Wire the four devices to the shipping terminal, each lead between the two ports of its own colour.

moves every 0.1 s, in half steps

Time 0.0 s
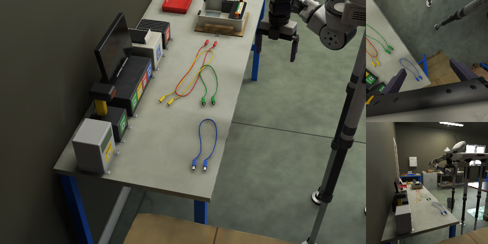C544 R573742591501600494588496453110e565711680

hold
B501502500
B504508500
B509516500
B513523500
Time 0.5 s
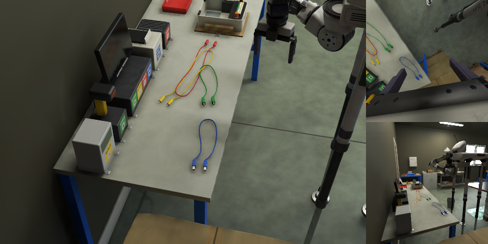C544 R569742588501600494588496453110e563711678

B517530500
B520535500
B521538500
B522539500
B522539499
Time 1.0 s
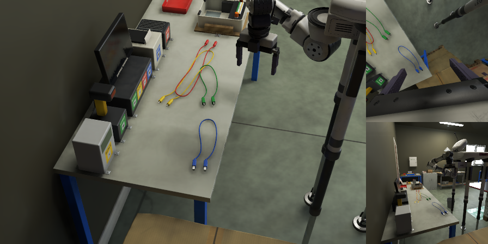C544 R553742572501600494588496453110e548711663

B521537499
B519534500
B516529500
B513522500
B508515500
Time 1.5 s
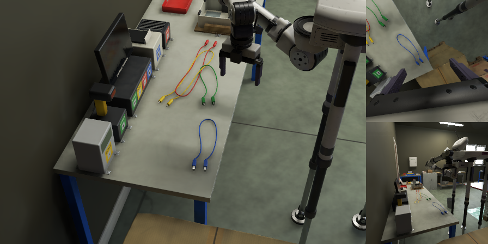C544 R540743560501600494588496453110e534711650

B504507500
hold
hold
hold
hold
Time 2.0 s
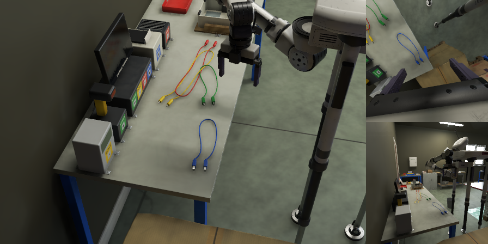C544 R540742559501600494588496453110e532711648

hold
hold
R504500498498502498500
R508502494496502494500
R514504488494504490500e504498506
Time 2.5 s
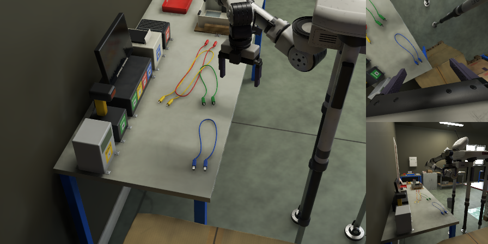C544 R541743558504600492587493452110e532712648

R520504484492506486500e508494508
R526502480488510482500e508498510
R530500476486512480500e508500512
R534498472484514476500e510500514
R538496468482518470500e510500514
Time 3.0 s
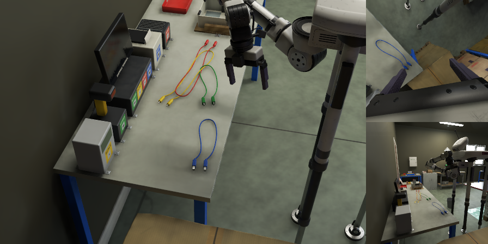C544 R549743552521595479578471445110e534711651

R538490462480522466500e512500518
R538482458478524462500e514500518
R536474454478528458500e516500520
R530466450476534454500e516500520
R522456448476540450500e518500522
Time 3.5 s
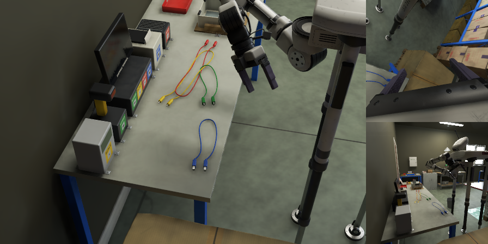C544 R558737540544576452544435438110e538710655

R508448446476544448500e520500524
R494440444476548444500e522500524
R474436446476552440500e524500524
R452434450476558436500e526500526
R428434458476562434500e526502526
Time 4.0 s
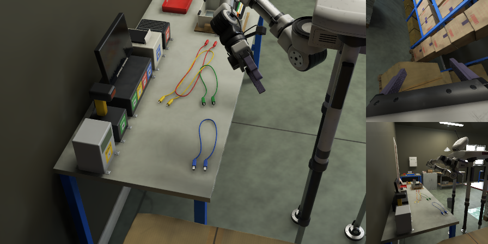C544 R552720526542536417473417451110e544710661

R404440468478566430500e528500526
R380450482480570428500e530498526
R358466501480574426500e530500526
R342486523480578426500
R332510549482582424500
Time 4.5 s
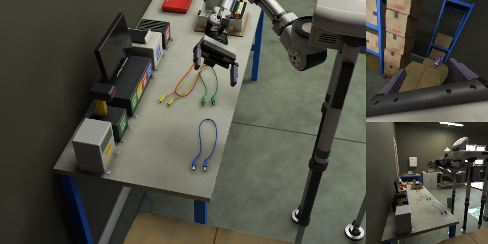C544 R516711525490505401411455507110e552710668

R330534575484584424500
R336560603486586424500
R351586627488588424500e538494522
R367610655494590430500e536502524
R385620672512580448500e530512522
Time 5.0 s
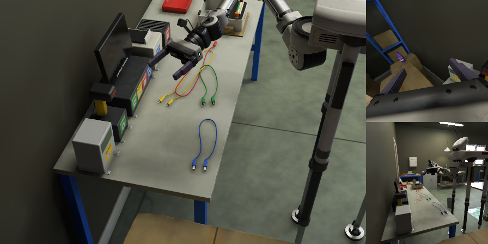C544 R476732558428525435437515576110e561710674

R411608656530552470500e522518520
R437590628540526484500e512522516
R454582610542514488500e508524516
R468582602542506486500e508524514
R480582596540500482500e508526514
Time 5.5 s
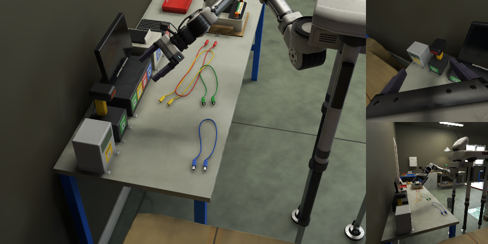C544 R463757591424555464454494589110e565716679

R492580590536496478500e508524512
R502580582532492476500e508522512
R510576574528488476500e510522512
R518574566524484478500e510522510
R522568558520482478500e510522510
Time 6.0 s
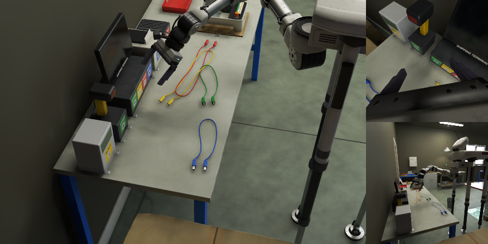C544 R465777611442577475442483580110e568723682

R526562552516480478500e508518508
R528556544514480478500
R530552538510478480500
R530546532506478482500e506518506
R530540526504480484500e504514504
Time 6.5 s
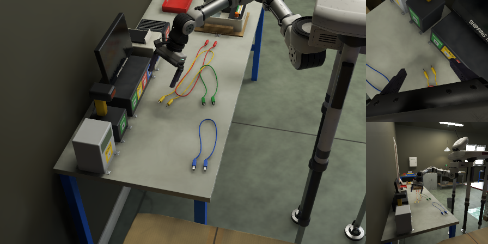C544 R473791621463589473425489565110e570728685

R528534520502480486500e504512504
R526530518500482488500e504514504
R524526516498484490500e506510504
R520520512498484490500e502508502
R516514508498486492500e502508502
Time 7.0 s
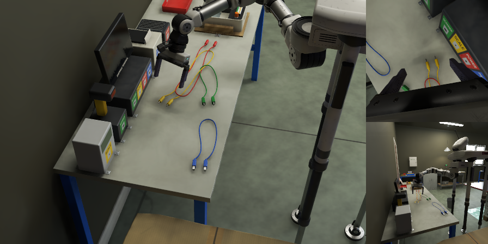C544 R479798625477591467415497552110e572731686

R514512506498490494500e502508502
R510510506498494496500e504502502
R506506504500496498500e504500502
R504502500
R502500498500498500500
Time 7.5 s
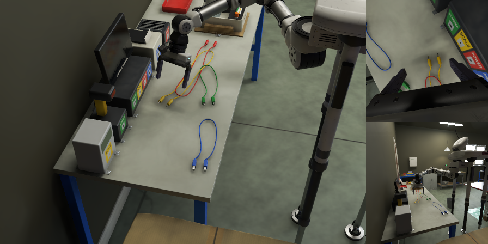C544 R481800626481592465412500548110e572732686

R500500500
hold
hold
R490516502500500500460
R476532506500500498460
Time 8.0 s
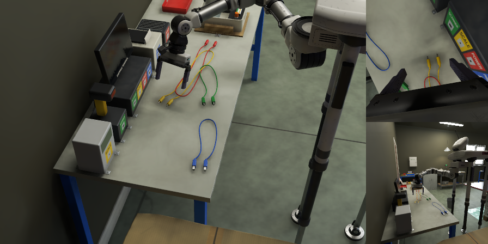C544 R480802626481592465412500548110e572733686

R462550512500498498460
R454560516e458534486
R460554512502500500460
R472536508502500500460
R486518506502500500460
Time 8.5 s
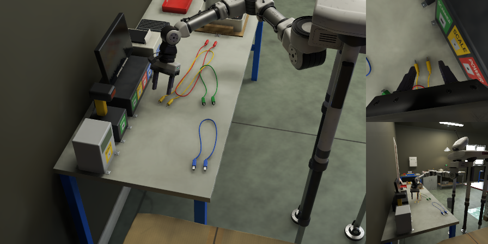C544 R470814629483592465412501547050e563741683

R496506504500500502468
hold
R500500500500500500500
hold
hold
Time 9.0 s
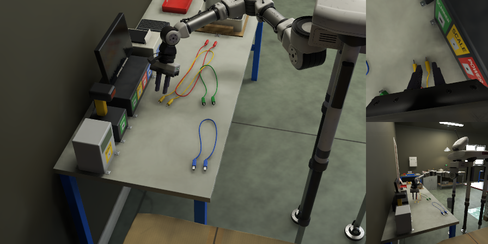C544 R470814630482592465412501547026e562742683

hold
R500520498
R500542498502500500500
R500552498e494522498
R500546500e492518496
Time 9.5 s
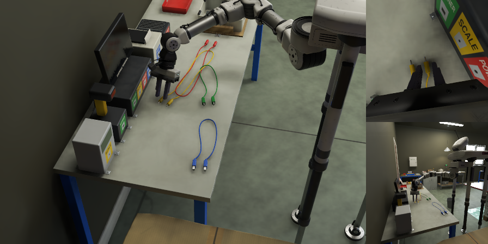C544 R470822629482592466412500547026e561745683

R500528500
hold
R500502500500500500475
hold
hold
hold
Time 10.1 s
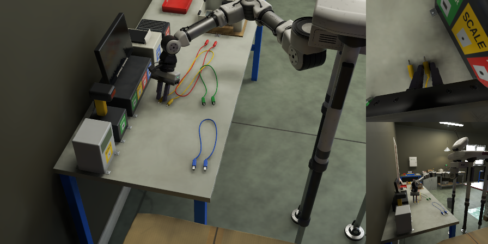C544 R470824629482592466411500547013e561747682

hold
hold
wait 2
R500480500500502500500
R500460500500506500500
R496454500500522500500
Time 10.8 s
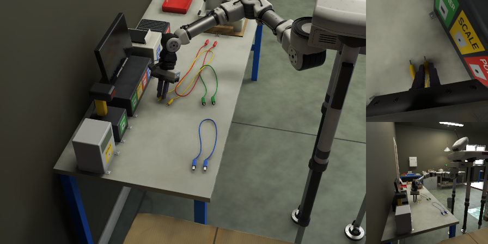C544 R470820629481592466412500548012e562745683

R492464496500540500500e508456502
R490480498500550500500e502454498
R490494500500554500500e500458496
R488500498498556500500e494462492
R490500498498556500500
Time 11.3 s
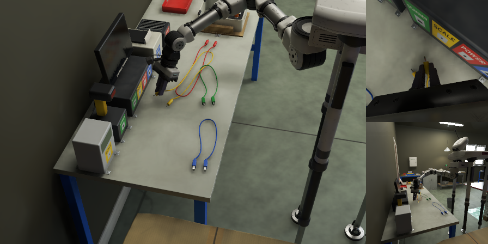C544 R468816629469592478442500581012e562734682

R490500500500554500500
R492500500500554500500
R492500500500556498500
R492500500500556498500
R492500500500556500500e474482480
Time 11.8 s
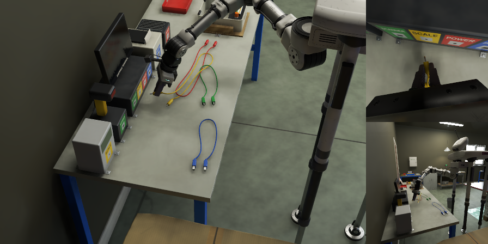C544 R465816629462592496489500599012e557727678

R494500500498554500500e474486480
R496500500498544500500
R498502500500530500500
R498502500500516500500
R500500500
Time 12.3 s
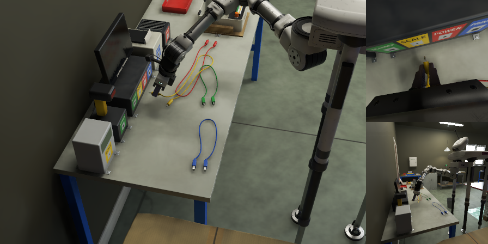C544 R464816629462592509522500597012e552726674

hold
hold
R502492512
R504484526
R506480532
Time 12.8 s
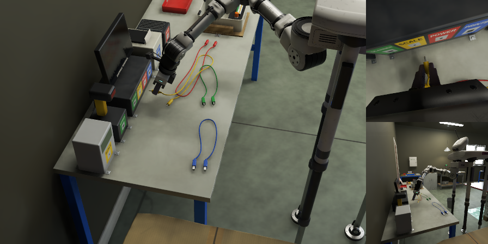C544 R465814632463592509523500597012e554725676

R506482528e520482508
R504488516e512486504
hold
hold
hold
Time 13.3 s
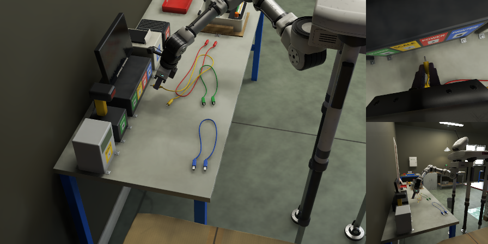C544 R466812635463592508523500597012e557723677

R488506486
R476512470
R470514460
R470514464502500502500
R474508478e472504480
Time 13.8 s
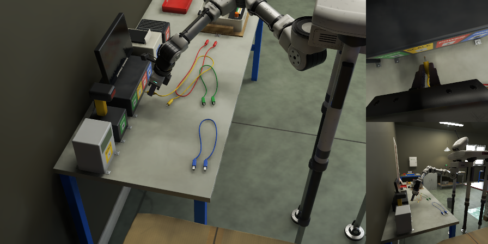C544 R459815628462592509523500597012e549726673

R476502496
R478498504
R478500506
R478502504
R478500504
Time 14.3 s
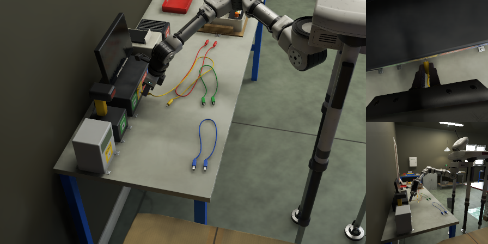C544 R454815629462592509523499597012e546728670

R476500506
R476500506
R486500502
R496500500
R502500498
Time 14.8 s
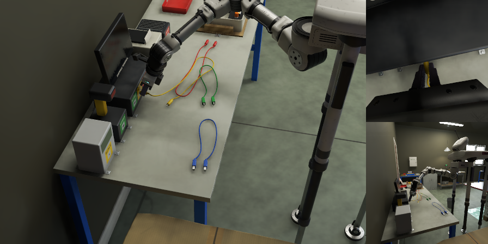C544 R452815629462592509523499597012e545729670

R508500498
hold
hold
R502498500500500500500
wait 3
R500500500
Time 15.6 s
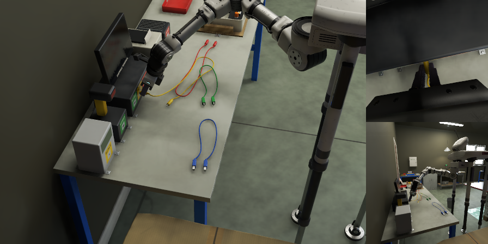C544 R452815629461592509523500597012e545729670

hold
hold
hold
R500500500500500500513
hold
hold
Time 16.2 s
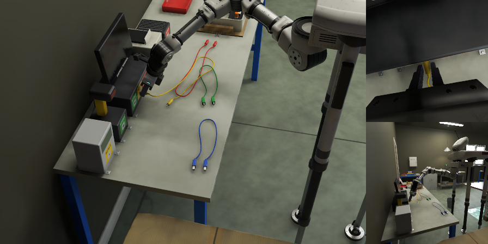C544 R452815629461592509523500597025e545729670

hold
hold
hold
R514478498
R528460494498498498500
R536456492500482500500
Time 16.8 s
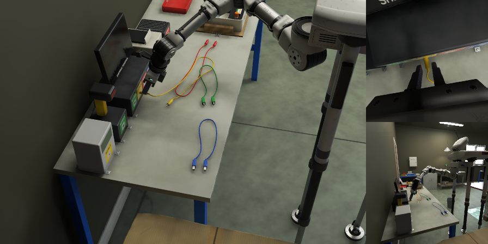C544 R456809628461592508521500598025e547726671

R536468494500464502500e544478526
R534488494500452502500e544492528
R532504496500446502500e540510528
R530512496500444502500e538520528
R530512496500444502500e538526528
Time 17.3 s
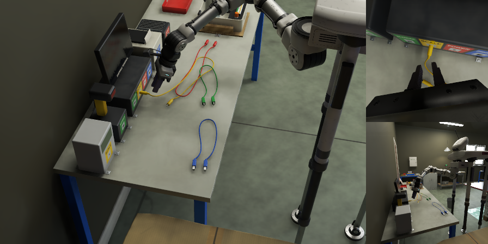C544 R465808627460591490475500597025e559726679

R532514496500442502500e534528524
R532514496500442502500e532530522
R532514496500444502500e528536520
R534514496500444502500e526540518
R534514498498444502500e524544516
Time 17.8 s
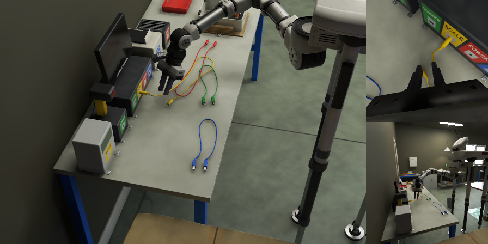C544 R474812626469590470430500571025e567734685

R532512498498446500500e518542512
R526510498500456500500e508534506
R520508498500468500500e506522504
R510504500500482500500e504506502
R504502500500494500500e500502500
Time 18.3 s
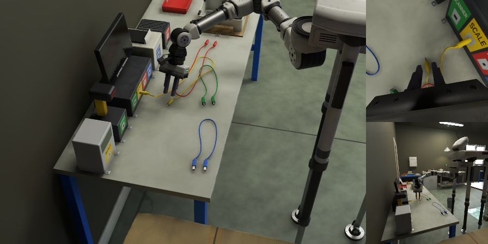C544 R479814625480590462412500547025e570742686

hold
hold
R500522498502500500500
R500544496502498498500
R500552496502498498500
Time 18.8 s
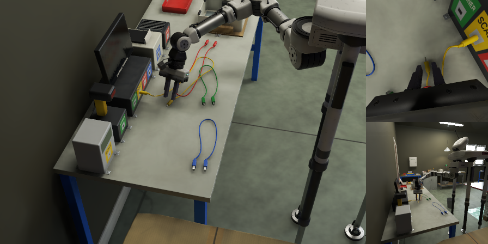C544 R479819625481591462411500546025e569744686

R500546498e490516496
R502528500
hold
R500502500502500500476
hold
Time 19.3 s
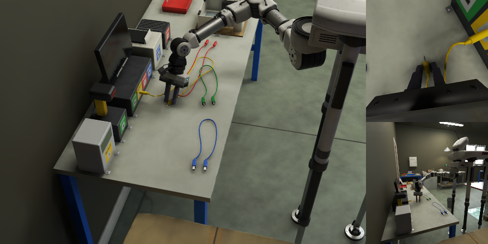C544 R479824624481591463411500546025e568746686

R500502500500500500500
hold
hold
hold
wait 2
R498478498
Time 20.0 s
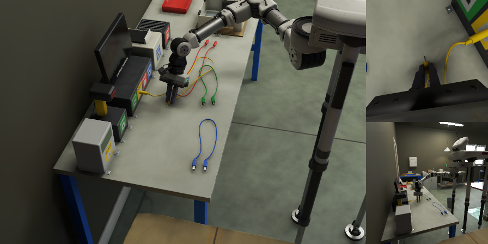C544 R479824624481591463411500546012e568746686

R494454492500504500500
R486442468500516500500
R474444440500526500500e466446482
R466454422500532500500e450444472
R464464416500536500500e440448462
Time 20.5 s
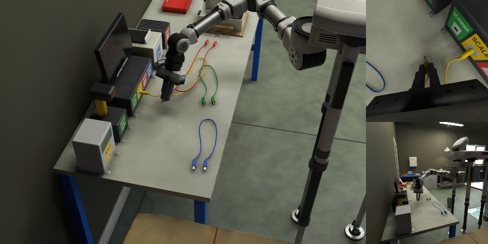C544 R474811614475591467420500561012e561736682

R464470414498538500500e436458456
R464470414498538500500e436458450
R464476416498538500500e434466444
R464482416500538500500e434468438
R464488416500538500500e432478432
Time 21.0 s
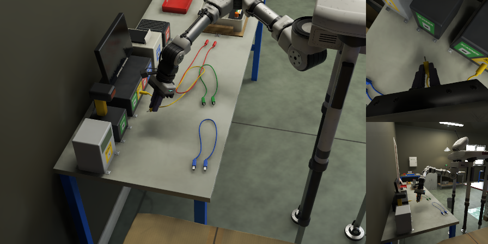C544 R464805592465591478446500584012e544726668

R466494416500538500500e432486426
R466502418498540500500e434494420
R466508418498540500500e436504416
R466514418500538500500e438512410
R466520416500538500500e442518406
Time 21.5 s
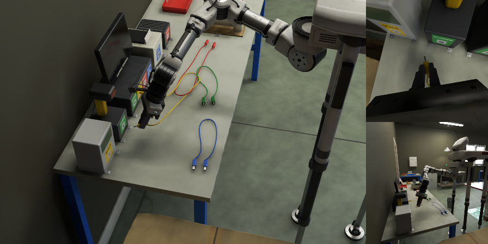C544 R455806570459591491479500598012e526725646

R466526416498538500500e448522402
R468530418498538500500e454526398
R468530420500538500500e460534394
R470530422500536500500e468536394
R476524436500528500500e478528408
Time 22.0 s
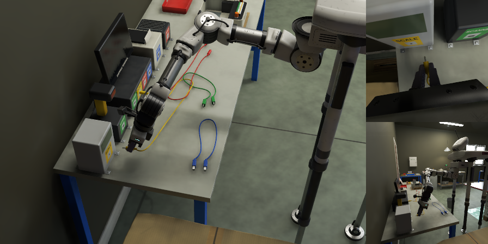C544 R446813548459591506513500599012e514733618

R484516456500520500500
R492508478500512502500
hold
hold
hold
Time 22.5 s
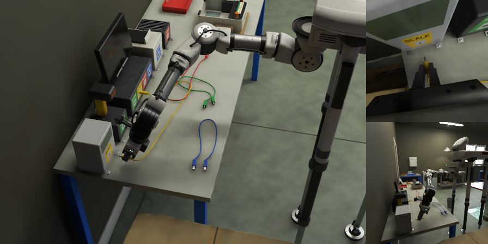C544 R443816542459591510523500597012e512736610

hold
hold
hold
hold
hold
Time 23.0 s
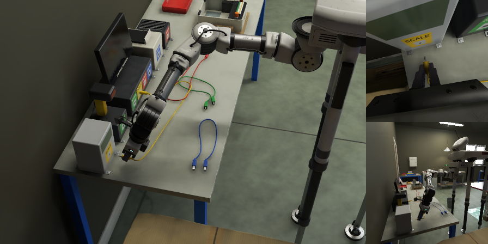C544 R443816542459591510523500597012e512736610

hold
hold
hold
hold
R490498500
